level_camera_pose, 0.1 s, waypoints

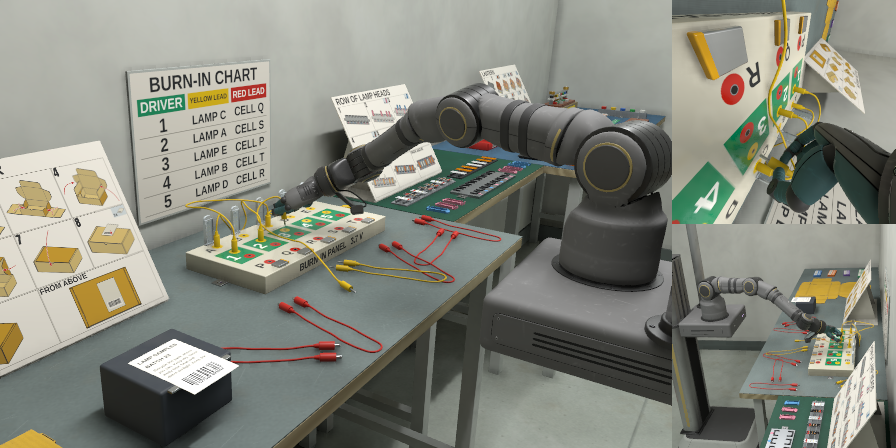R -108 426 1327, -53 59 61, -75 1 -66, 2, tips 15 28 90, 16 46 92, 5 38 53. Base. Camera 499, 1 32 95, 100 -2 0
R473607582447559561425501434002t500500500i500500500m500500500 B500500500

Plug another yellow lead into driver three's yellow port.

R473609581446559560425499434000t501509496i502492496 B499500500
